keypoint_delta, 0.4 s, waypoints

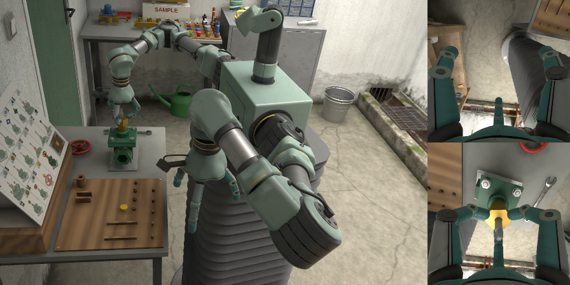R -284 785 1235, -4 100 1, 14 -1 99, 34, tips 0 -26 133, 21 13 132, -22 12 132. L 25 601 627, 0 100 0, -73 0 68, 142, tips 0 82 147, 71 -41 147, -71 -41 147. Base. Camera 967, 5 57 82, 100 -9 0

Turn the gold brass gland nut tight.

R500501500489500519512501481t500513490i481490488m520493489 L500500500 B500500500
